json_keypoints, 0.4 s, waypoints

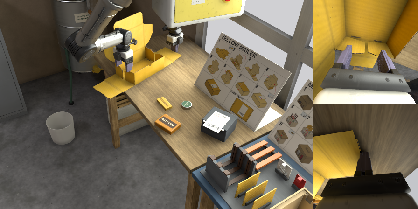R 539 -162 16, 0 0 -100, 43 -90 0, 0. L 370 199 87, 1 0 -100, -90 -44 -1, 67. Base. Camera -1039 558 1059, 71 -27 -65, -35 -93 1
{"right": {"points": [538.5, -161.2, 135.6, 534.7, -152.5, 15.6, 543.2, -170.6, 15.6]}, "left": {"points": [368.9, 198.2, 207.0, 330.5, 179.7, 86.7, 408.8, 217.9, 87.3]}, "base": [0.0, 0.0, 0.000]}

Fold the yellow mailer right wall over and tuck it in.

{"right": {"points": [534.6, -156.4, 156.6, 530.3, -147.2, 36.6, 539.0, -165.2, 36.6]}, "left": {"points": [364.9, 197.6, 200.0, 325.9, 179.1, 79.8, 404.6, 217.5, 80.3]}, "base": [-0.1, 0.0, 0.000]}
